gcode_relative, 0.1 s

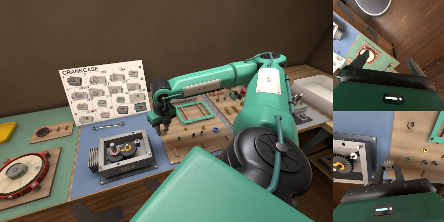R 396 -364 100, 0 0 -100, -26 -97 0, 31. L 464 315 429, 0 0 -100, 0 100 0, 110. Base. Head -49 42. Camera 108 -63 598, 49 -55 -67, -75 -66 0

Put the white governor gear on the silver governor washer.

T1 G91 G1 X12.3 Y17.1 Z1.8 A0.0 B-0.1 C3.7 S25.5
T2 G91 G1 X0.3 Y0.2 Z-0.2
